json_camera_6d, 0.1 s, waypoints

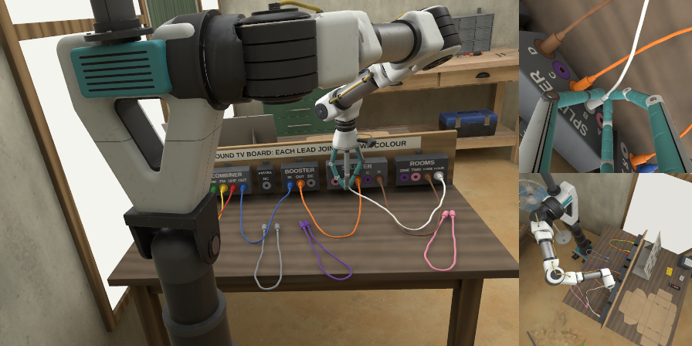R 286 40 1232, 14 86 49, -92 29 -26, 2, tips 0 -7 198, 3 7 200, -4 7 198. Base. Camera 616, -11 -91 -40
{"arm": {"position": [0.286, 0.040, 1.232], "rotation": [0.366, 0.418, -0.832, -0.921, 0.294, -0.257], "gripper": 0.002, "thumb": [0.000, -0.007, 0.198], "index": [0.003, 0.007, 0.200], "middle": [-0.004, 0.007, 0.198]}, "base": [0.000, 0.000, 0.000]}

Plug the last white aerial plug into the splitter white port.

{"arm": {"position": [0.283, 0.038, 1.231], "rotation": [0.382, 0.449, -0.808, -0.915, 0.305, -0.263], "gripper": 0.010, "thumb": [0.000, 0.005, 0.193], "index": [-0.015, -0.009, 0.190], "middle": [0.011, -0.007, 0.191]}, "base": [0.000, 0.000, 0.001]}
